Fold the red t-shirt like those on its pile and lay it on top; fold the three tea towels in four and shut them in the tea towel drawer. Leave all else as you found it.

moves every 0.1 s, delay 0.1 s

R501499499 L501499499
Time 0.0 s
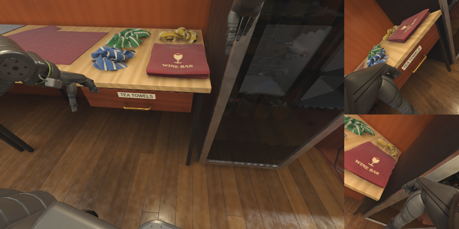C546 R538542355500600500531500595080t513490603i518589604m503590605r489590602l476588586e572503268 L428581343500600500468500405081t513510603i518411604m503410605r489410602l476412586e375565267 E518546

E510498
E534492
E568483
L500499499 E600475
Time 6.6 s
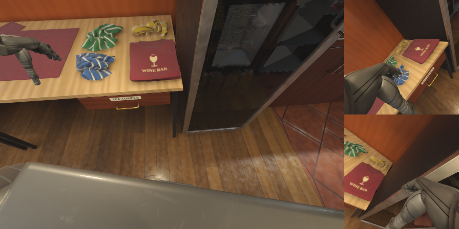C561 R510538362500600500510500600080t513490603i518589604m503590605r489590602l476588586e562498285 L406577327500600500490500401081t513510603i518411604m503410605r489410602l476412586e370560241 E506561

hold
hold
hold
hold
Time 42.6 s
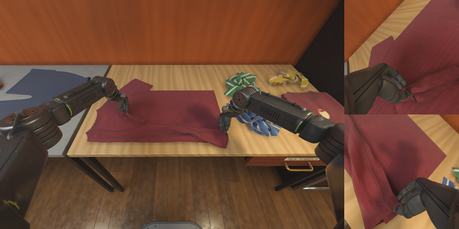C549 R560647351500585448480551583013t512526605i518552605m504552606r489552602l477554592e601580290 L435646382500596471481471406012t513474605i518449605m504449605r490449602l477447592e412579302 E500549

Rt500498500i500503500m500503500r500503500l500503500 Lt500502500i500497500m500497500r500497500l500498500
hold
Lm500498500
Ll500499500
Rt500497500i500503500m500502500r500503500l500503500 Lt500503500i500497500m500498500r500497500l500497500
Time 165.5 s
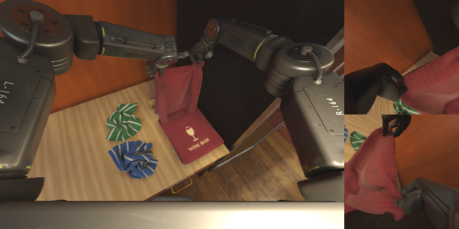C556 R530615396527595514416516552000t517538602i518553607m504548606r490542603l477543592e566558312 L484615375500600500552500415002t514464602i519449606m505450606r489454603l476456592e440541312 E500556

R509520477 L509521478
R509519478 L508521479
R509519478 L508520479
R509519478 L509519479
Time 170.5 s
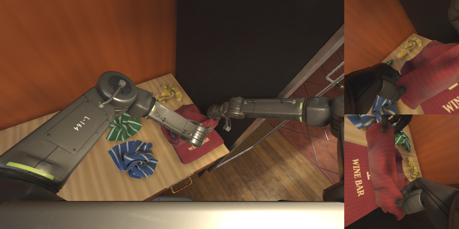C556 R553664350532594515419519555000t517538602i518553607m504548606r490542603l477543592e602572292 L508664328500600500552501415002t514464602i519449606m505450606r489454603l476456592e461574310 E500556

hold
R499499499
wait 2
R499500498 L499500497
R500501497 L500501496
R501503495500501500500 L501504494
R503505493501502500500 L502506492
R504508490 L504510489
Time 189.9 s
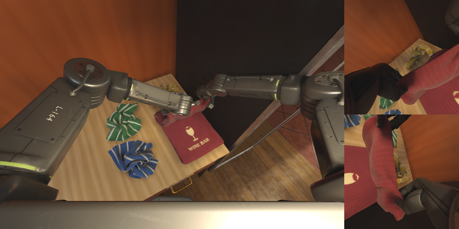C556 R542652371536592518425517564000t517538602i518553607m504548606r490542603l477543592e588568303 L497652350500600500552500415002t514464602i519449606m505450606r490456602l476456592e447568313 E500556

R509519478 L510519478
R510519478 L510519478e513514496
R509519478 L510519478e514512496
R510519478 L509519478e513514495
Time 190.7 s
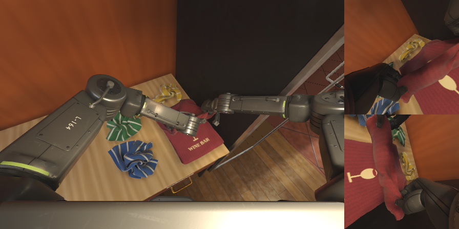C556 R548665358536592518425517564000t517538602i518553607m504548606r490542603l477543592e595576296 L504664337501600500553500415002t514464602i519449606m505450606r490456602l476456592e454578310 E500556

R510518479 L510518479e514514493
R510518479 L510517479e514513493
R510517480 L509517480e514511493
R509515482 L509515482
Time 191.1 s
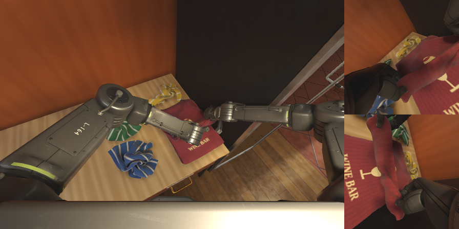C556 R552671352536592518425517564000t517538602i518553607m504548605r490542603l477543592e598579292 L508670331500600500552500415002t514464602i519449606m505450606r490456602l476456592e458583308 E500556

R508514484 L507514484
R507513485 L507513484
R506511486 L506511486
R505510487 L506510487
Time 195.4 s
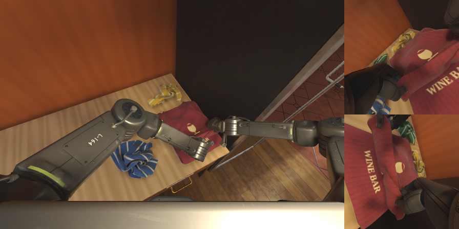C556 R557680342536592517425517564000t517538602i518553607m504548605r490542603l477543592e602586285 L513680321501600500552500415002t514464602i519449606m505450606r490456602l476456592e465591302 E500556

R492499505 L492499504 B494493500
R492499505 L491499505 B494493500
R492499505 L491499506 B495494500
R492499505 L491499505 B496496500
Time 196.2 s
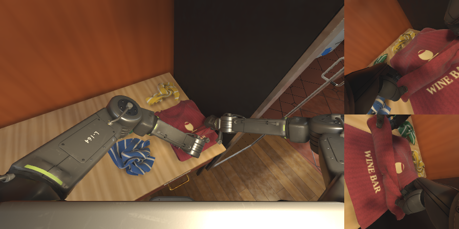C556 R553680346536592517425517564000t517538602i518553607m504548605r490542603l477543592e599586288 L509680324501600500552500415002t514464602i519449606m505450606r490456602l476456592e462589304 E500556

hold
hold
hold
hold
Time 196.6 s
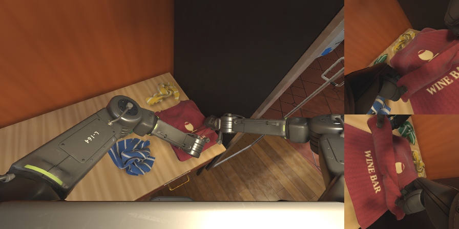C556 R553681345536592517425517564000t517538602i518553607m504548605r490542603l477543592e599587288 L509680324500600500552500415002t514464602i519449606m505450606r490456602l476456592e462589304 E500556

hold
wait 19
E495500
E478499
E450497
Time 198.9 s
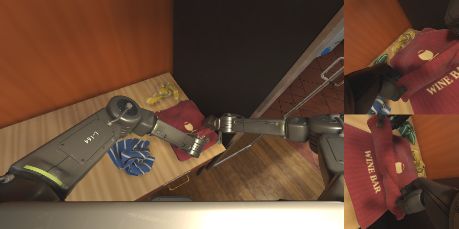C556 R552681346536592518424517563000t517538602i518553607m504548605r490542603l477543592e598587289 L508680324501600500553500415002t514464602i519449606m505450606r490456602l476456592e462589304 E499556

E419496
E389494
E363492
E344491
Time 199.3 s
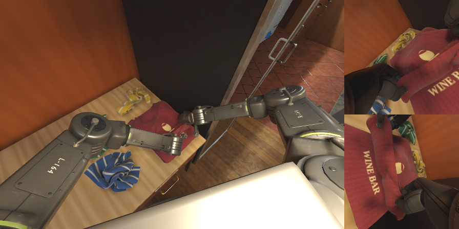C556 R514681356529592528408518535000t517538602i518553607m504548605r490542603l477543592e578587317 L479681321501600500578499437001t514464602i519449606m505450606r490456602l476456592e444590286 E480555

E332491
R511496495 E519501
hold
R513497497 L512496497
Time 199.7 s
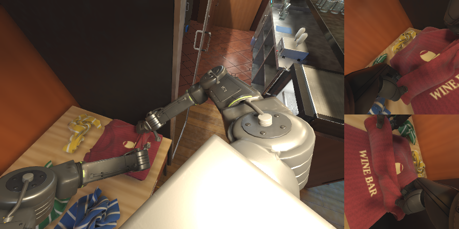C554 R478681352518592536402518504000t517538602i518553607m504548605r490542603l477543592e555586335 L457681308501600501594499465001t514464602i519449606m505450606r490456602l476456592e435590264 E462554

L501501503
R500503504499500500500
hold
hold
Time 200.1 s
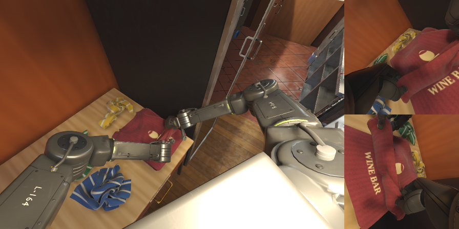C554 R503681356525592531405517525000t517538602i518553607m504548605r490542603l477543592e573587323 L472681318501600500584499446001t514464602i519449606m505450606r490456602l476456592e441590280 E474554

hold
hold
E493502
E514504
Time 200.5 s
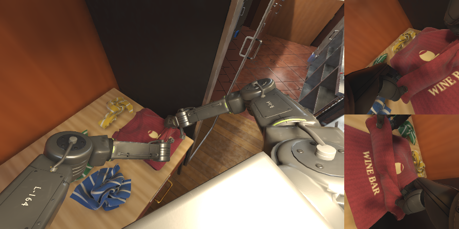C554 R502681356525592531405518525000t517538602i518553607m504548605r490542603l477543592e571587324 L472681318501600500584499446001t514464602i519449606m505450606r490456602l476456592e441590280 E474554

E545506
E574508
E587508
E580508
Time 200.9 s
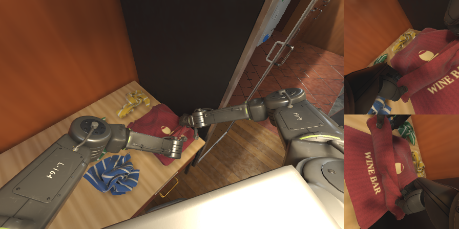C555 R526680355531592525412517544000t517538602i518553607m504548605r490542603l477543592e586587310 L489680324501600500571500429001t514464602i519449606m505450606r490456602l476456592e449590294 E487555

E553505
hold
hold
hold
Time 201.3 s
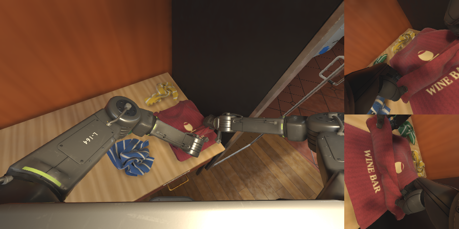C556 R552681346535592517424517563000t517538602i518553607m504548605r490542603l477543592e598586288 L508680324500600500553500415001t514464602i519449606m505450606r490456602l476456592e462589303 E500556

hold
hold
hold
hold
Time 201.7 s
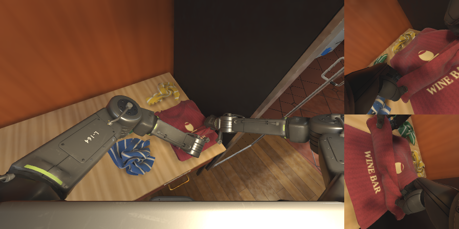C556 R553680346535592517425517564000t517538602i518553607m504548605r490542603l477543592e599586289 L509680324501600500552500415001t514464602i519449606m505450606r490456602l476456592e462589304 E500556

hold
hold
hold
R500500497501500500500 L499500498501501500500
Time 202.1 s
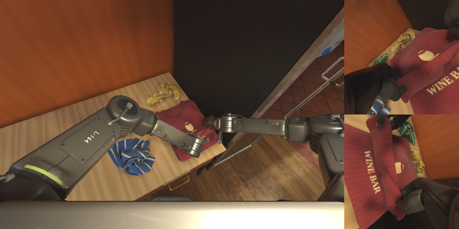C556 R553680346536592517425517564000t517538602i518553607m504548605r490542603l477543592e599586288 L509680324501600500552500415001t514464602i519449606m505450606r490456602l476456592e462589304 E500556

R501501497503500501500 L500501497502502499500e497506498
R503503495506500502500 L501503494503503499500e497509496
R504505493509500504500 L502505492505505499500e497512494
R506507489512500505500 L503508490506507498500
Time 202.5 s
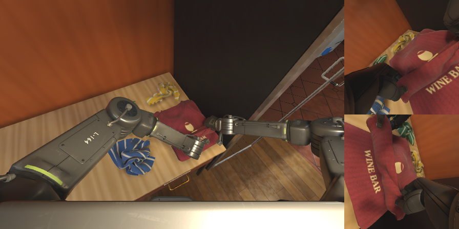C556 R553681345534592521425514564000t517538602i518553607m504548605r490542603l477543592e600588286 L509681323501600502550501414001t514464602i519449606m505450606r490456602l476456592e462591303 E500556

R507509487514500506500 L504509488508509498500
R508510486515500507500 L505510487508510498500
R509511486515500507500 L505511486509510498500
R508511486515500507500 L506511485509509498500
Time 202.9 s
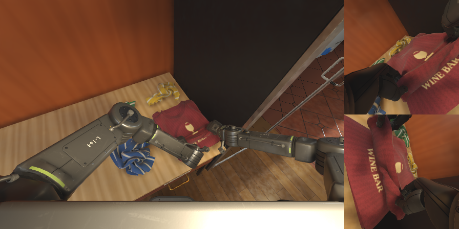C556 R555684342528590534424499565000t517538602i518553607m504548606r490542603l477543592e603595276 L511684320503599510542508410001t515464602i519449606m505451606r490456602l476456592e462594302 E500556

R508511485515500507500 L506512485509509498500e512509491
R508511485515500507500 L506511484508509498500e515506492
R509511484515500507500 L505511485508509499500e517504492
R508511485514500506500e485532450 L505510485507508499500e517504491
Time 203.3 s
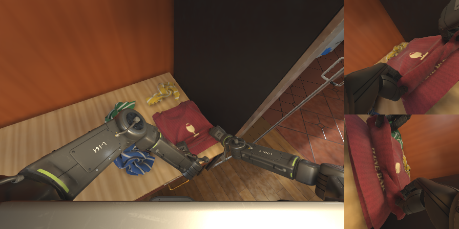C556 R557687339520585548425482563000t517539602i518553607m504549606r490542603l477543592e604604262 L513688316507598519533516407001t515464602i519449606m505451606r490456602l476456592e465597299 E500556

R508511484512500504500e483528457 L504509487506507499500l500501500e516504491
R507510487509500503500e487518471 L504507490505506499500
R505507490506500502500 L503505493
R502504494 L501503496
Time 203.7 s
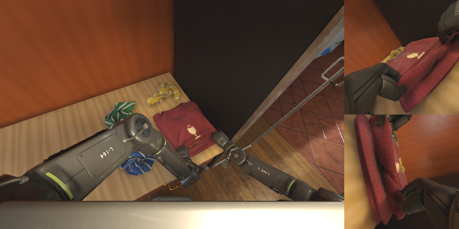C556 R559691335516580559426470561000t517539602i518553607m504549606r490542603l477543592e600613248 L515691313509596525526522406001t515464602i519449606m505451605r490456602l476456592e470598297 E500556

R501502497502500500500
hold
hold
R499499499
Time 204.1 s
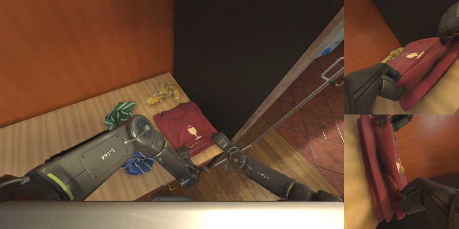C556 R560692334515578560427468560000t517539602i518553607m504548606r490542603l477543592e599614247 L515691313509596526525523406001t515464602i519449606m505451605r490456602l476457592e471599296 E500556

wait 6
Rt503533476
Rt501528481i498474488m500489494r500501500l500501500 Lt503470481i498524489m499512494r500503498l500498500
Rt498512494i499484494m499495497r500505500l500505500 Lt500486494i498513495m498506498r500498499l500495500
Rt496494501i499495498m499501499r500507500l501506500 Lt498503501i499503498m498500499r500494500l500493500
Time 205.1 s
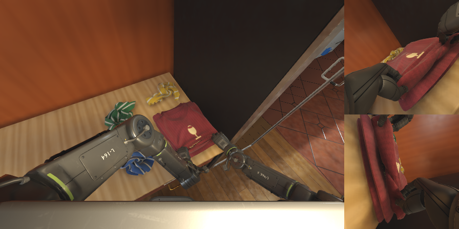C556 R560691334515578561426468560000t517539602i518553607m504549606r490542603l477544592e599614247 L515691313509596526525523406002t515464602i518449606m505451605r490456602l476456592e471599296 E500556

Rt496489502i499497498m499502499r500507500l500507500 Lt498508502i501501499m499499500r500494501l500494500
Rt495489502m500502500r500505500l500505500 Lt497508501m500499499r500494501l500495500
Rt496492501i500497499 Lr500498500
Rt497493501i500501500m500503501r500504500l500504500 Lt498506500i500498500m500496500r500497500l500496500
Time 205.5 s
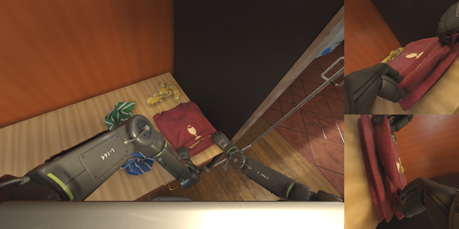C556 R560692334515578560426468560009t514529604i517551605m503551605r490550603l477551592e599614247 L515691313509596526525523406010t514472605i518449605m503450605r490449602l476449592e470599296 E500556

Rt500498500i500502500m500502500
Rt501501500 Lt499503500m500498500
Rt501501500i500502500m500501500l500502500 Lt501500500i500498500m500499500r500498500l500498500
Rt501499500i500504500m500503500r500503500l500503500 Lt501500500i500497500m500498500r500497500l500497500
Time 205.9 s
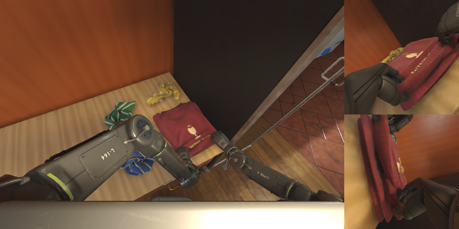C556 R560692334515578560426468560015t512525605i517552605m503553605r490554603l477555592e599614247 L515691313509596525525523406018t512477604i518447605m503446605r490447602l476445592e470599296 E500556

Ri501505500
Ri500503500
Rt500499500i500501500l500501500 Lm500499500r500499500
L499499499
R499498499t500498500m500501500r500501500l500501500 L499498498498499500500t500501500i500499500m500499500r500499500l500499500
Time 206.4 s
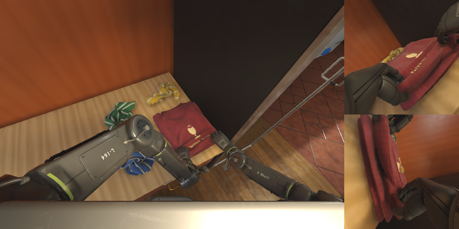C556 R560692334515578560426468560020t513523605i518557605m503556605r490556603l477558592e599614247 L515691313509596526525523406020t513477604i518444605m503444605r490444602l476442592e470599296 E500556

R500496498t500498500i500501500m500502500r500502500l500502500 L500496498495498500500t500502500i500498500m500498500r500498500l500498500e491500503
R500494497m500501500r500501500l500501500 L500494498491496499500t500501500i500499500m500499500r500499500l500499500e485501505
R501493496t500497500i500504500m500504500r500503500l500504500 L500493497487494499500t500504500i500497500m500497500r500496500l500496500e480502506
R501492494t500499500i500501500m500501500r500501500l500501500 L501492496484493499500t500501500i500499500m500499500r500499500l500499500e479502506
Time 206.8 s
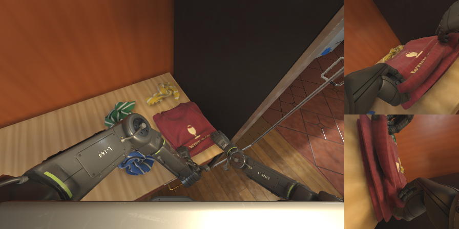C556 R560691334515578560427468560023t513521605i518557605m503557605r490558603l477559592e599614246 L515691312509598520527517405023t512479604i518443605m503442605r490443602l476441592e468599297 E500556

R502493493499500499500t500497500i500503500m500503500r500503500l500503500 L502493495484494499500t500503500i500497500m500497500r500497500l500497500e481503504
R503494492496500498500 L503494494486496499500e485504502
R503495491494500497500 L504496492489498499500e489504500
R503496489493500497500e509492497 L504497490491499500500e492505499
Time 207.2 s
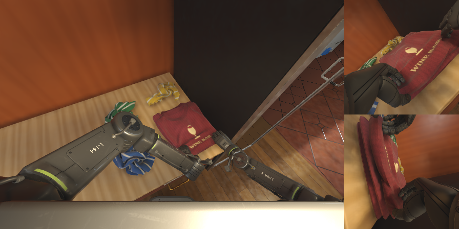C556 R561689332516579558426470561029t512519605i518561605m503560605r489561603l477562592e601613244 L516689310509600504534500406029t512481604i518440605m503439605r490439602l476438592e462600298 E500556

R503496488493500497500e513487504 L504498488491500500500e494505498
R504497486492500496500e516483509 L505498487491500500500e495506497
R506498484491500496500 L505499486491501500500e495507496
R507499482491500496500 L505499486492501500500e496508495
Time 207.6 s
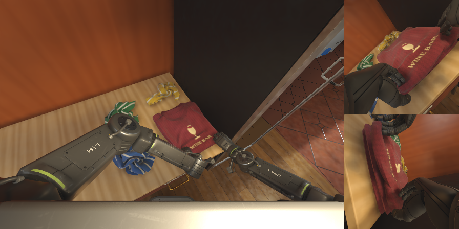C556 R563688328519583552425478563030t512518605i518561605m503561605r489561603l477563592e605609244 L518688306509599493534491406030t512482604i518439606m503439605r490439602l476437592e460601297 E500556

R507499482491500496500 L505499486493501500500e497508494
R507499483493500496500 L505499486493500500500e498508493
R505499486494500497500 L504499488e498508493
R504499490496500498500 L503499491496500500500e497508494
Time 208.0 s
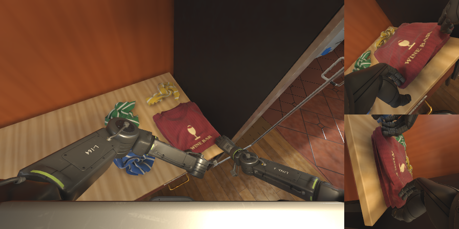C556 R565688323523587545425487564030t512518605i518561605m503561605r489561603l477563592e610603247 L520688302508599485533483407030t512482604i518439606m503439605r490439602l476437592e459604296 E500556

R502499494 L502500494
hold
hold
hold
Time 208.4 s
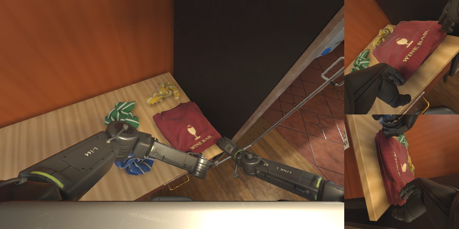C556 R566688321524587542424490565030t512518605i518561605m503561605r489561603l477563592e612601248 L521688300508598483533481408030t512482604i518439606m503439605r490439602l476437592e458606294 E500556

L499499499
hold
hold
R498499500
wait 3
L499499499
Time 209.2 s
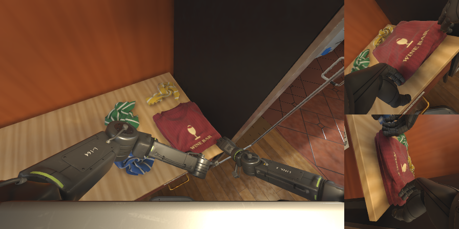C556 R566688321524587542424490565030t512518605i518561605m503561605r489561603l477563592e612601248 L521688300508598483533481408030t512482604i518439606m503439605r490439602l476437592e458606294 E500556

R499498499t500499500m500501500r500501500l500501500 L499498499t500501500i500499500m500499500r500499500l501499500
R499495498 L499495499e501495504
R499493498t500498500i500502500m500502500r500502500l500502500 L499493499t500502500i500498500m500498500r500498500l500498500e502492506
R499490498 L499490499m500499500e503487510
R500487497t500497500i500503500m500502500r500502499l500502500 L499488499t500503500i500498500m500498500r500498500l500498500e504484512
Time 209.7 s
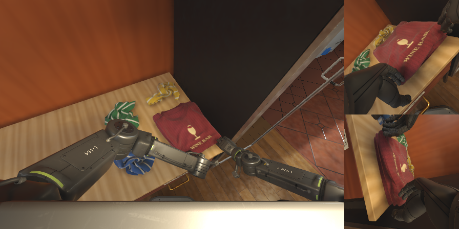C556 R566687321524588542424490565032t512517605i518562605m503562605r489563603l477564592e612600248 L521686300508598483533481408033t512483604i518438606m503438605r490438602l477436592e458605295 E500556

R500484497l500502500 L498485499r500498500l500498500e505480514
R500482496t500498500i500502500m500502500r500502500l500502500 L498482499i500498500m500498500r500498500l500498500e505478515
R500479496499500500500t500498500i500502500m500502500r500502500l500502500 L497479500t501502500i500498500m500498500r500498500l500498500e505474516
R499477496498501501500m500502500r500502500l500502500 L496476500500501500500t501502500i500498500m500498500r500498500l500498500e505472516
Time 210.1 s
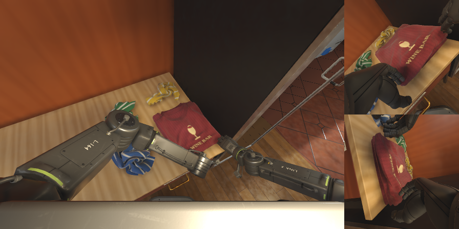C556 R566682320524587542424490565037t512514605i518565605m503564605r489565602l476566592e614597248 L520682300509598483533481408037t512485604i518436606m503436605r489435602l477434592e459599299 E500556

R499474496497502502500 L495474500501503500500e504469517
R498472497496504503500t501498500i500501500m500501500r500501500l500501500 L493473500502504500500t500502500i500499500m500499500l500499500e503468517
R498471496495505504500r500501500 L490472501503505501500r500499500l500499500e501467516
R499470496495505504500i500501500m500501500l500501500 L487471502503505501500i500499500m500499500r500499500e498467515
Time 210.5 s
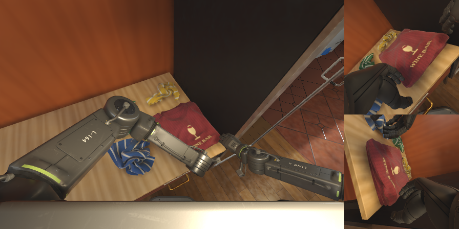C556 R566674319523589538426490567041t513513605i518566605m503566605r489566602l476568592e618591249 L519674300508598484530482406041t513487604i518434606m503434605r489434602l477432592e461590304 E500556

R499470496495505504500 L484471504502505501500e494467514
R498471496495505505500t500499500m500501500r500501500 L481471505502505501500t500501500i500499500r500499500l500499500e490467514
R498471497495505505500 L478471506502506501500e486468513
R498470497495505505500i500501500m500501500r500501500l501501500 L475471507503506501500i500499500m500499500r500499500e482468512
